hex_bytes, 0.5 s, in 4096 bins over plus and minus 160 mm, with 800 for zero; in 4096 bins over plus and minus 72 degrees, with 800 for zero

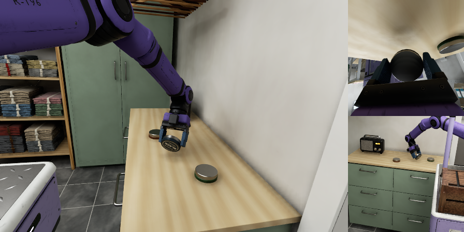R 9 295 624, -16 83 -53, 94 -4 -34, 74. Camera 360, 2 30 95, 100 -5 0

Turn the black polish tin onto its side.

5737A5B0D7D94D17A6524
